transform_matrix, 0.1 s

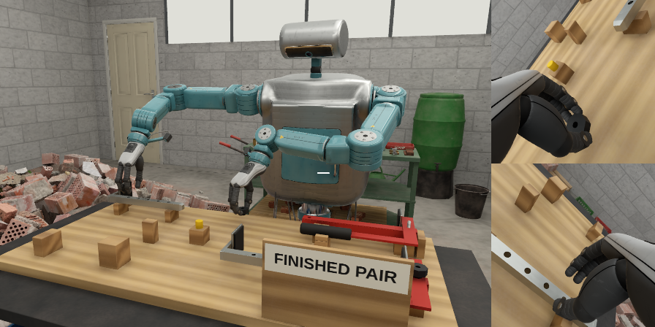R 460 -493 896, 0 0 -100, 100 0 0, 36, tips 15 22 124, 21 72 125, 4 73 125. L 419 -145 854, 0 0 -100, -94 35 0, 25, tips 16 -26 124, 21 -66 125, 3 -67 125. Base. Camera 1411 221 1222, -92 -33 -22, -34 94 0
right matrix: 0.002 1.000 -0.001 0.460 1.000 -0.002 -0.001 -0.493 -0.001 -0.001 -1.000 0.896; gripper: 0.036; thumb: 0.015 0.022 0.124; index: 0.021 0.072 0.125; middle: 0.004 0.073 0.125
left matrix: -0.354 -0.935 -0.005 0.419 -0.935 0.354 0.000 -0.145 0.002 0.004 -1.000 0.854; gripper: 0.025; thumb: 0.016 -0.026 0.124; index: 0.021 -0.066 0.125; middle: 0.003 -0.067 0.125
base: 0.000 0.000 0.000

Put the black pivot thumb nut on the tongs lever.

right matrix: 0.002 1.000 0.001 0.460 1.000 -0.002 -0.001 -0.493 -0.001 0.001 -1.000 0.896; index: 0.022 0.072 0.125; middle: 0.004 0.073 0.126
left matrix: -0.237 -0.971 -0.005 0.422 -0.971 0.237 -0.001 -0.118 0.002 0.004 -1.000 0.878; gripper: 0.010; thumb: 0.016 -0.041 0.120; index: 0.021 -0.056 0.123; middle: 0.004 -0.060 0.123
